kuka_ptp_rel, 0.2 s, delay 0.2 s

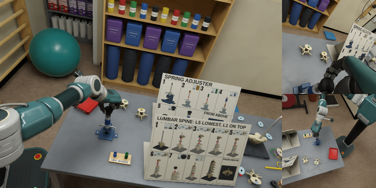R joints 114 54 -123 113 -107 41 -138, 548 -135 196, 0 1 -100, 90 45 1, 28, tips 12 25 124, 25 67 125, 7 69 125, -10 43 56, -22 42 51. Torso joints 666. Base. Camera 427 -709 846, 30 67 -67, 95 -27 16

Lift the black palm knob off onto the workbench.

PTP_REL {A1 -0.73, A2 1.37, A3 -1.80, A4 4.95, A5 -10.07, A6 9.37, A7 20.80}
GRIP(13.2)
SET_thumb({thumb_x 0.9, thumb_y -2.8, thumb_z 1.0})
SET_index({index_x 0.3, index_y 1.0, index_z 0.0})
SET_middle({middle_x -0.2, middle_y 2.3, middle_z 1.4})
